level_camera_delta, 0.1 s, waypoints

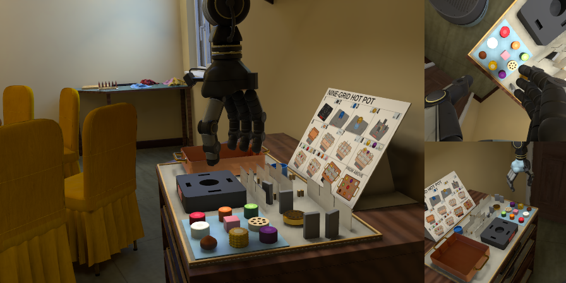R 27 206 830, 0 100 0, 57 0 82, 92, tips 0 -60 176, 30 56 178, 0 56 178, -30 56 178. Camera 424, -1 23 97, 100 4 0

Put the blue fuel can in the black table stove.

R529520574501525499501t500500500i500500500m500500500r500500500
